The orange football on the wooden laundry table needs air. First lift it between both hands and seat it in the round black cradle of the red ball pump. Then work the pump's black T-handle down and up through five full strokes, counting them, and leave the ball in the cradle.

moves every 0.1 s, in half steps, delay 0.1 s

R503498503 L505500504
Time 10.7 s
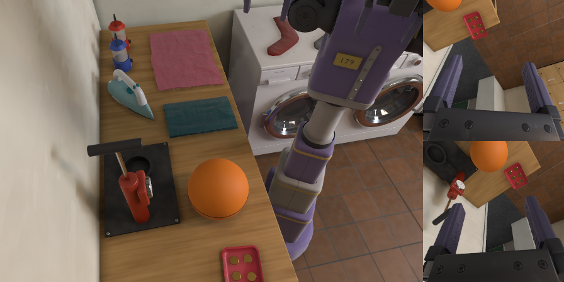C553 R531592401500600501594500467068e531564454 L578582369500600500594500467068e624558393

R499504502497502497500 L501506502501498504500
R495514503494508492500e476520504 L496516499504498509500
R489524503490514485500 L488528497508496517500e520506474
R481532503485518479500 L480540497513494522500e529510462
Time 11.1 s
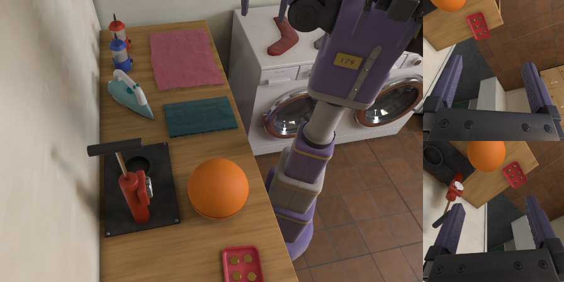C553 R529595402507600496592492462068e526568456 L576586369493600503595507469068e627558390

R474536503484520477500 L478544496513494527500e533512457
R474538503484520477500 L478544496513492527500e533514462
R476538504484520477500 L480544497513492527500
R476536504484520477500 L480546497513492527500
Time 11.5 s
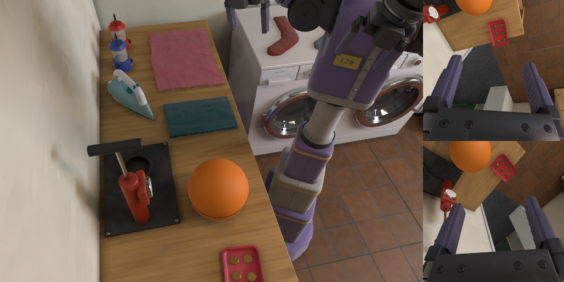C553 R522603402523595481582470451068e518582462 L570596367474596513593529476068e635560382

R474536503484522477500 L480544497513492528500
R474536503484522477500e479576517 L478542496513492528500
R477538502484520477500e497548526 L478542496513494527500
R476538504483520479500e511520534 L481542495511494526500
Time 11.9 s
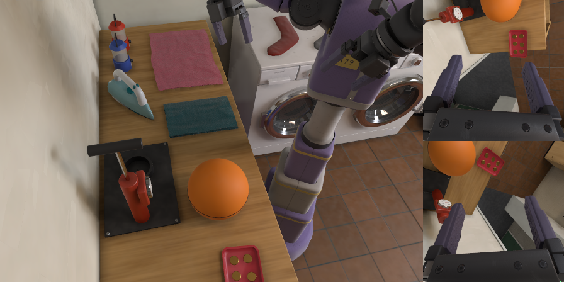C553 R516612401536586464566449444068e514596466 L564606366454586520586549485068e640565375

R474536505483520479500 L481544495511492526500
R474536505484522477500 L481544495513492527500
R472536505484522477500 L479542494513492527500
R470536504484520477500 L477540492513492527500
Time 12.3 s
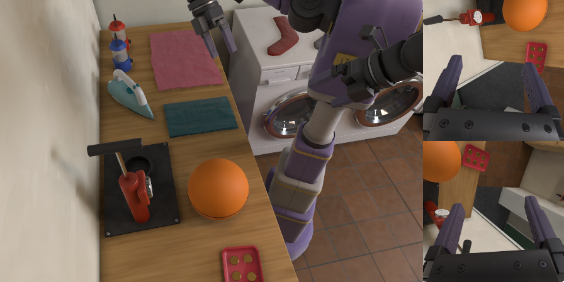C553 R509620402543572447545431443068e518598474 L559616364436573525575566496068e643573368

R470536502484520477500 L479542492513492527500
R470536502486522477500 L479542492511492526500
R472534503484522477500 L481542495511494526500
R472534505484520477500 L481540495513494528500
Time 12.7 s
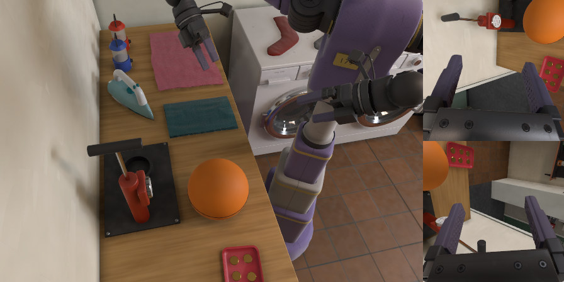C553 R502628402546556431522417448068e519600476 L553626362422556528560580507068e644585360

R472534505484520477500 L481540495513492528500
R470534504484522477500e490530493 L481542493513492527500
R470534504484522477500e491546495 L481542493513494527500
R470534504484520477500e491558493 L481540493513492527500e498560493
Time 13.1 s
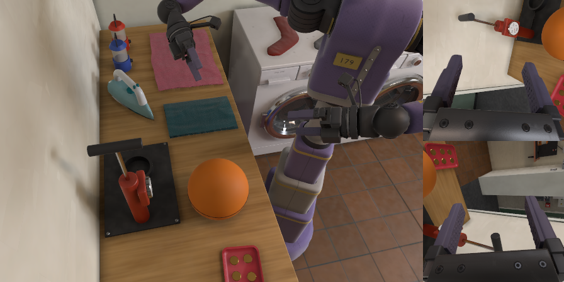C553 R494636403542537417498409458068e518607476 L548635360411536528542589519068e645605354

R472530503485518479500e494556490 L483536493512492524500e489580501
R476526504488516482500e497546489 L485532494509494521500e494612507
R484520504492512485500e496536491 L491526493508496517500e494592513
R491514504494510490500e496524491 L497518495505496512500e492556512
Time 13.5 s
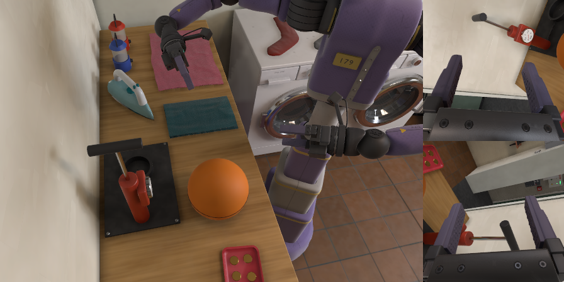C553 R488642403537523410480407469068e517618475 L544642359405519526526592527068e644623355

R495508503497506495500e496514491 L500510500504496507500e492532508
R501500502499502498500 Le491514504
R504498501 L503500503500500500500
hold
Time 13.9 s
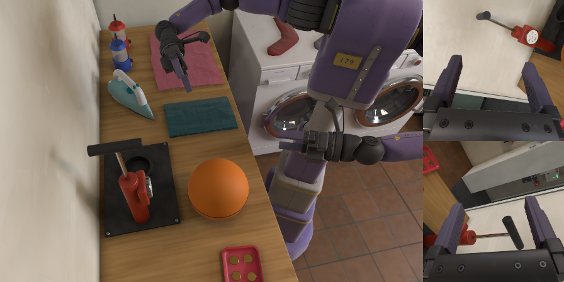C553 R487644403535520408477407471068e518620475 L543644358404516525523593530068e644628357

L503498503
hold
hold
R509496505 L507496504
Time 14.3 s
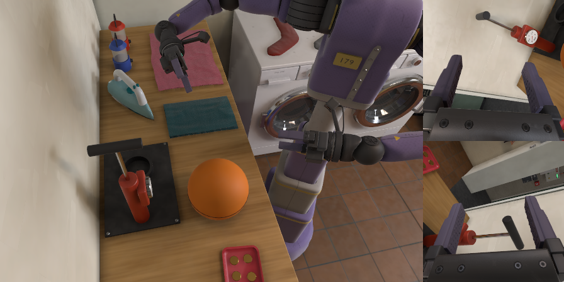C553 R487644403535521408477407470068e517620474 L543644358405516525523593530068e644627357

R509494505
hold
L503498503
hold
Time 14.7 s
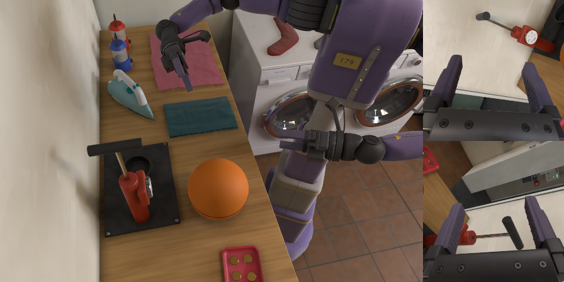C553 R487643403535521408477407470068e518620475 L544644359405516525523593530068e644627356

hold
R506500502 L503500503
R506506502e495506495 L505506504e496514501
R506514502e495514495 L506514502e495526503
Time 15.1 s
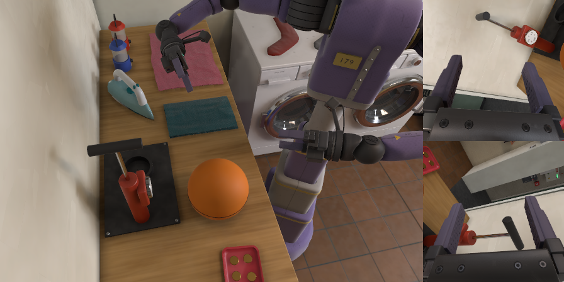C553 R487644403535520408477407471068e518620475 L543644359405516525523593530068e644627357

R504520501e495522495 L504520501e495532503
R504526501e495528495 L504526501e494538500
R503532503e497536495 L503534503e496544501
R503538503e497540495 L503540503e495550503
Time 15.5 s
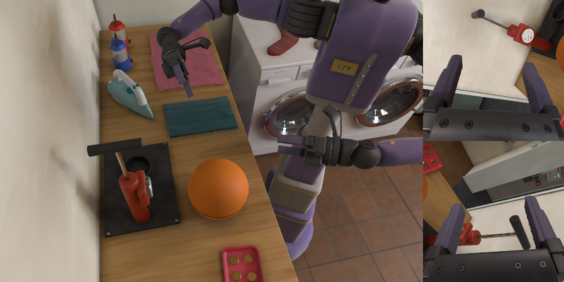C553 R487651403535521409477407470068e518627475 L544651359405516525523593530068e644637357

R504546501e496542493 L503546503e495556505
R504548501e496544493 L504550501e495558505
R506544502e495542495 L504546501e493552502
R506542502e497542495 L504542501e494548500
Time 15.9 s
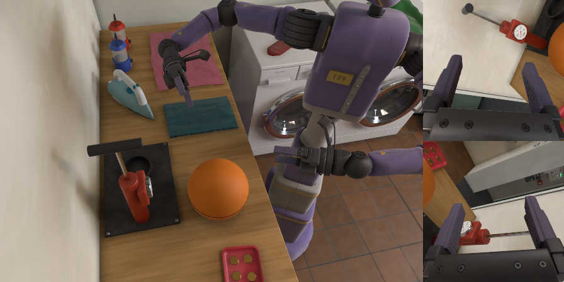C553 R487661403535520408477407471068e518636475 L544662359405516525523593530068e644649358

R504540501e497542495 L503540503e494548500
R503542503e497544495 L503542503e494550500
R503542503e497544495 L503542503e494550500
R504540501e497542495 L504542501e496548501
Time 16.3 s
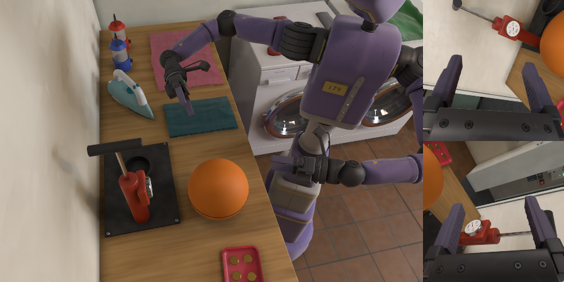C553 R487671403535520408477407470068e518646475 L544672359405516525523593530068e644660358

R504540501e497542495 L504542501e496548501
R504538501e497540495 L504538501e494546500
R504536501e497538495 L503536503e494542498
R504538501e497540495 L503540503e494544500
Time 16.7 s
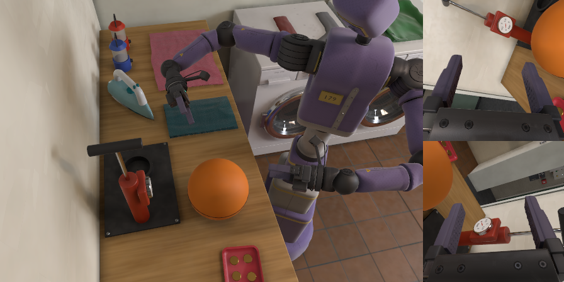C553 R487679403535520408477407470068e518653474 L544680359405516525523593530068e644667358

R504540501e497540495 L504540501e494546500
R504538501e497538495 L504538501e494544498
R504538501e497540495 L503540503e494546498
R503538503e497540495 L503538503e494546498
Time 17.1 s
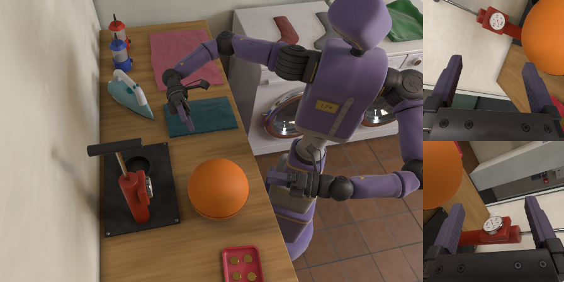C553 R487689403535521408477407470068e518662474 L544689359405516525523593530068e644677358

R503540503e497542495 L503540503e494546498
R504538501e497540495 L504540501e494546498
R504538501e497540495 L504540501e494546498
R504542501e497542495 L504540501e494546498
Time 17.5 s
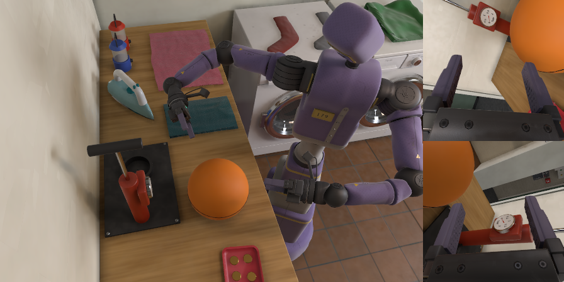C553 R487698403535520408477407470068e518671474 L544698359405516525523593529068e645687358

R503542503e497544495 L503540503e494548498
R503540503e497542495 L503540503e494548498
R504538501e497540495 L502540501e494546498
R504536501e497538495 L502538501e494544498
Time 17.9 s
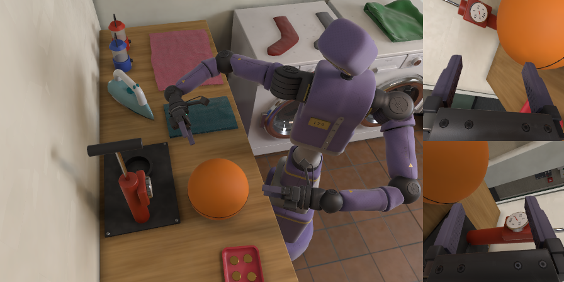C553 R487709403535521408477407470068e518683474 L544709359405516525523593530068e645700357

R504536501e497538495 L503536503e496542499
R504534501e497536495 L503536503e497542497
R504538501e497540495 L504540501e497546497
R504540501e497544495 L504540501e497548497
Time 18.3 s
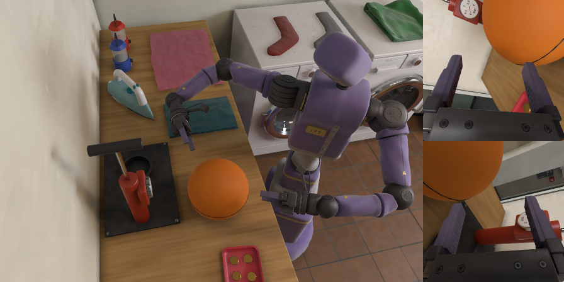C553 R487717403535521408477407470068e518692474 L544718359405516525523593529068e645710356

R504542501e497544495 L503542503e496550499
R503540503e497542495 L503540503e494548498
R503536503e497540495 L501536502e495544496
R504530501e499538496 L502530501e495540495
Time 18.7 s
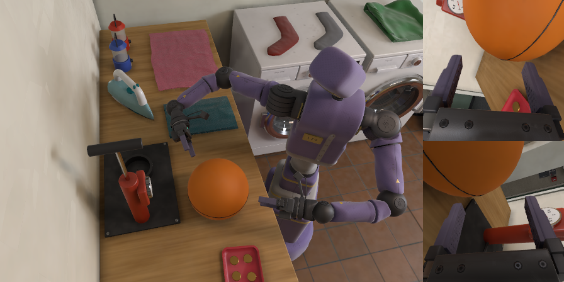C553 R487726403535521408477407470068e518701473 L544727359405516525523593530068e645720356

R504522501e499534498 L504522501e497536495
R504516501e499524496 L503516503e496528499
R504510501e497512495 L503510503e493520502
hold
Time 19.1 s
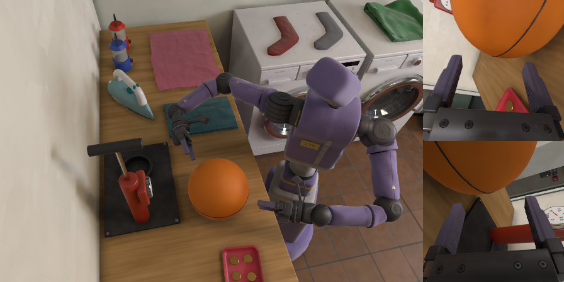C553 R487731403535520408477407471068e519707474 L544731359405516525523593529068e645726355

hold
hold
R504502501 L501502502
R510518492e498518493 L490518508
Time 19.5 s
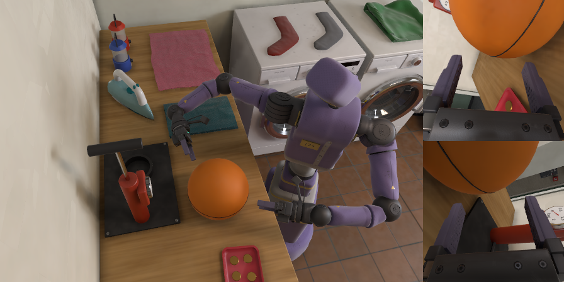C553 R488731403535520408477407470068e519707473 L544731359405516525523593529068e645726356

R517534482e502532492 L478534513
R526536474e505530495 L472536519
R532528474e505524497 L468528524
R531514479e504516499 L475516522
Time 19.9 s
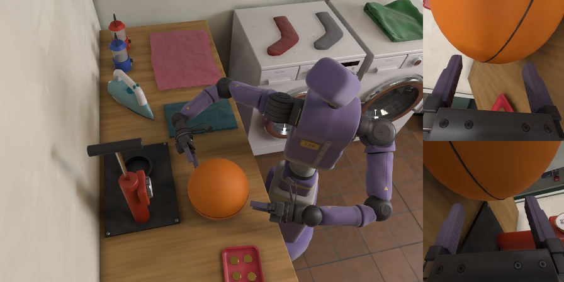C553 R492738398535520408477407471068e520713473 L537738363405516525523593529068e638731358

R524504488e504508501 L483504516
R519500491e504506501 L487500515
R517502490e502510499 L488500513
R523500484e501512496 L484502519
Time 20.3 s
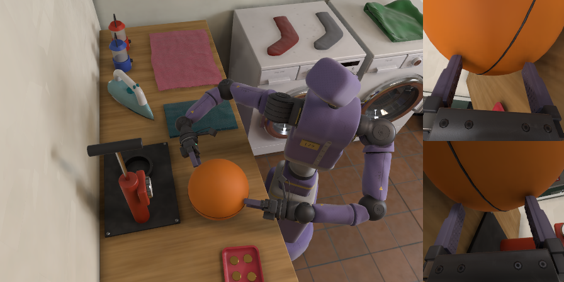C553 R495739396534520408476407471068e521715474 L534739364404515524522593530068e636731358

R528500481e501508496 L479500523
R528490483e497502495 L481490524
R525476484e495496496 L482476526
R523452484 L481454524
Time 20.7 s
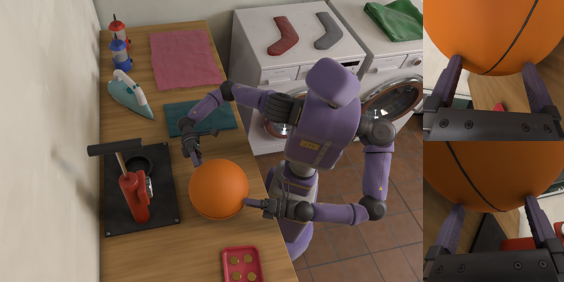C553 R496737395532518407473408473068e524717475 L534737365403513522520593532068e636729357

R524434482 L482436522
R524432482 L483432522
R524440482 L485440523
R523466484 L485464523
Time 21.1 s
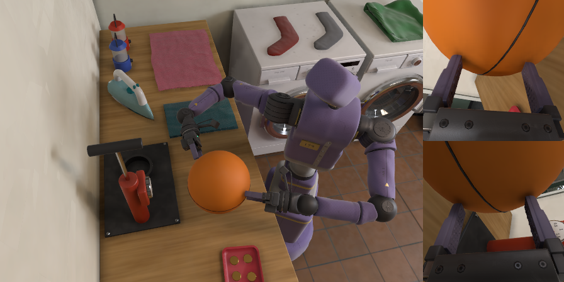C553 R496723395531518407473408473068e524713477 L533723364403513523520592533068e636714351

R523488484
hold
hold
R511498499506494510500 L470500540
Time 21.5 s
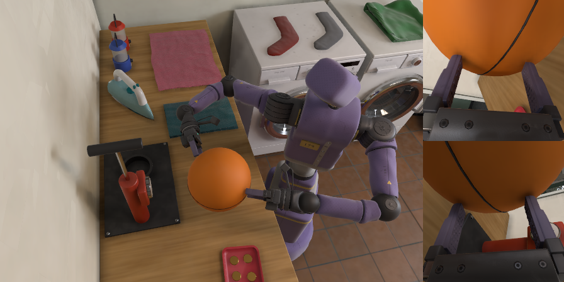C553 R496722395532518407473408473068e524713477 L533722364403513523520592532068e636713350

R498498516508498510500 L457502557495508496500e442514513
R483500533508500510500 L442504573495506496500e430570535
R472500542509504513500 L431506583497502495500
R466504549511506513500 L428508588497502495500
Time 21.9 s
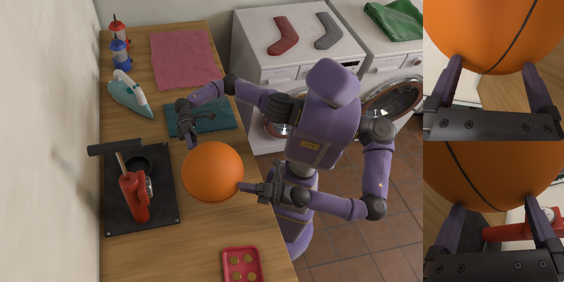C553 R489722404526521406474407473068e525713478 L526723372403512522519593533068e630719353

R466508549511504513500 L430510589497502497500
R467514545509504513500 L430516587
R467522543511504511500 L433522585497504497500
R470532541511504511500 L435532584497504497500
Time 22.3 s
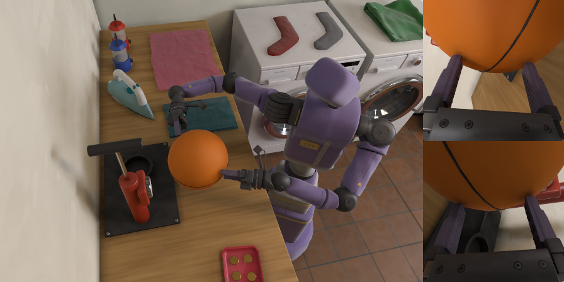C553 R476725420513527405476407471068e525711479 L512728387403512519518592535068e613734369

R473540536509502511500 L439538579
R483544522509500511500 L450540567495506496500
R494544507 L464540554
R505538495506494508500 L476532543
